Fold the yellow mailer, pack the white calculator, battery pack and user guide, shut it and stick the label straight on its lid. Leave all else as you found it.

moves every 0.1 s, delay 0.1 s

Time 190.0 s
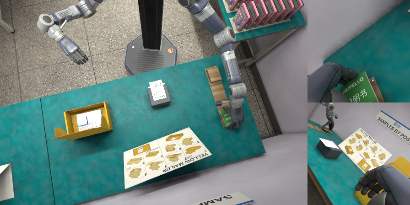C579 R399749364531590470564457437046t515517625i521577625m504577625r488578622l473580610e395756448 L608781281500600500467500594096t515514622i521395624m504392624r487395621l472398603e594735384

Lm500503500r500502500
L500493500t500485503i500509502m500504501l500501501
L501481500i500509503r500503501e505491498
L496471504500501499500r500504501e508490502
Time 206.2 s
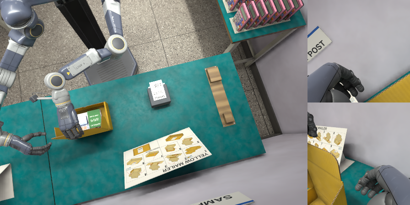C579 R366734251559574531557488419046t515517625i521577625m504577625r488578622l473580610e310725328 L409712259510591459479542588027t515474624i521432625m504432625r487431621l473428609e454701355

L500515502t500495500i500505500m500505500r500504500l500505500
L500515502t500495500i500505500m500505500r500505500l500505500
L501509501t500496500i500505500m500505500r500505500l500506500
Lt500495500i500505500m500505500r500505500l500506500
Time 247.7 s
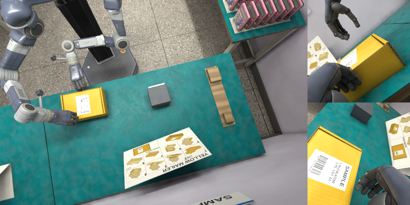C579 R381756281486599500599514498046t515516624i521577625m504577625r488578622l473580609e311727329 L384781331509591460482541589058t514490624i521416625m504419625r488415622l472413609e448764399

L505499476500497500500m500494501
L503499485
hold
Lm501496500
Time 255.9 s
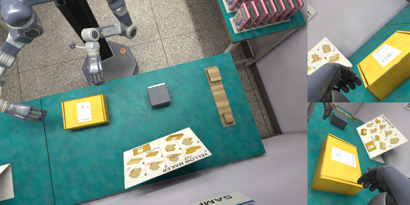C579 R342750288517598496596483477080t515499624i521594625m504594625r488595622l473595607e296738360 L417758336503594466494534594060t514490624i521416625m504415625r488415622l472413609e458769420

hold
hold
hold
hold
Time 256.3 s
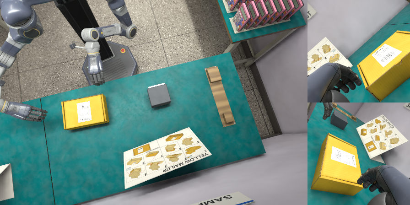C579 R342750288517598496596483477080t515499624i521594625m504594625r488595622l473595607e296738360 L417758336503594466494534594060t514490624i521416625m504415625r488415622l472413609e458769420

hold
hold
hold
hold
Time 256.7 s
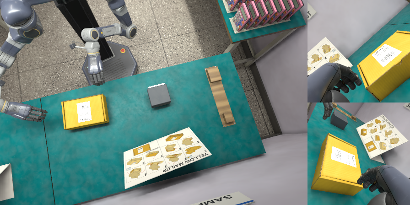C579 R342750288517598496596483477080t515499624i521594625m504594625r488595622l473595607e296738360 L417758336503594466494534594060t514490624i521416625m504415625r488415622l472413609e458769420

done
